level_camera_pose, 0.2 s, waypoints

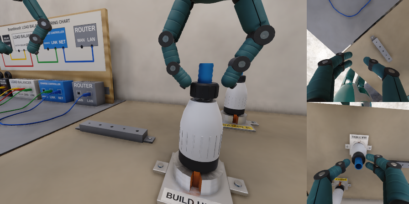R 68 9 176, 1 100 0, -98 1 21, 36, tips 0 -27 145, 12 26 146, -12 26 147. L -264 -42 281, 1 100 -1, 89 -1 45, 26, tips 0 22 145, 12 -21 147, -12 -21 147. Base. Head 6 14. Camera 1017, 0 25 97, 100 0 0
R517502294501600500402501521036t500500500i500500500m500500500 L434489320501600499589499545026t500500500i500500500m500500500 B500500500 E500500

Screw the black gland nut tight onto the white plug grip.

R517502294501600500404501472036i500501501
